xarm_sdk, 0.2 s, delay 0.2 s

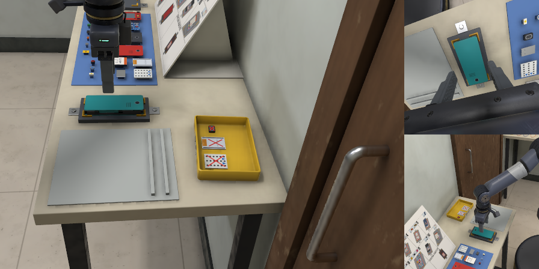R 565 -68 81, 0 0 -100, 78 62 0, 59. Base. Camera 29 -555 531, 69 35 -63, 51 -86 8
arm.set_servo_cartesian([565.3, -67.8, 80.7, -179.8, 0.1, 128.4])
arm.set_gripper_position(459)
base.move(0.0, 0.0, 0.0)

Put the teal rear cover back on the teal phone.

arm.set_servo_cartesian([561.7, -63.9, 108.1, -179.8, 0.0, 128.4])
arm.set_gripper_position(625)
